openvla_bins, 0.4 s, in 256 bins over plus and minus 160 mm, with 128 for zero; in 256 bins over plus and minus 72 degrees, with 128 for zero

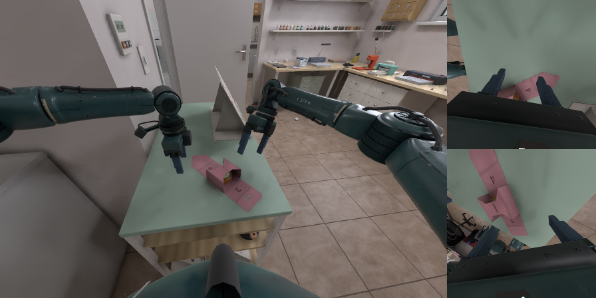R 100 5 537, -31 91 29, 70 1 71, 108. L -141 42 500, 1 78 63, -6 -63 78, 66. Base. Head 0 39. Camera 439, 0 -78 -63

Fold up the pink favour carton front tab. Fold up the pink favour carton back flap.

158 145 110 156 64 97 251 121 116 160 128 148 144 153 128 128 128 128 128
